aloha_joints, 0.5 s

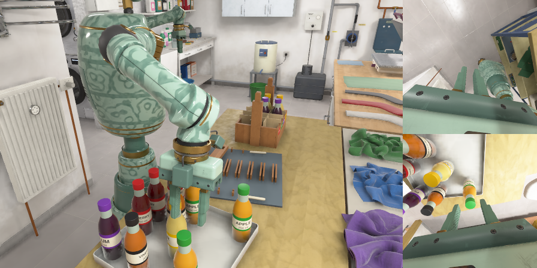R joints 70 121 -102 58 -95 79 -131, -34 -817 1060, -13 -12 -98, 69 -73 0, 46. L joints 88 78 -70 94 137 -131 65, 414 494 1161, 0 0 -100, 3 -100 0, 16. Torso joints 419. Base. Camera -180 -1239 1440, 35 84 -42, 92 -39 -2
[1.528, 1.359, -1.223, 1.635, 2.393, -2.281, 1.127, 0.15, 1.227, 2.108, -1.772, 1.018, -1.657, 1.381, -2.280, 0.42, 0.419, 0.000, 0.000, 0.000]

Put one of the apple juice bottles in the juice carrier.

[1.528, 1.359, -1.223, 1.636, 2.393, -2.282, 1.128, 0.15, 1.253, 2.067, -1.815, 0.889, -1.624, 1.389, -2.377, 0.42, 0.419, 0.000, 0.000, 0.000]
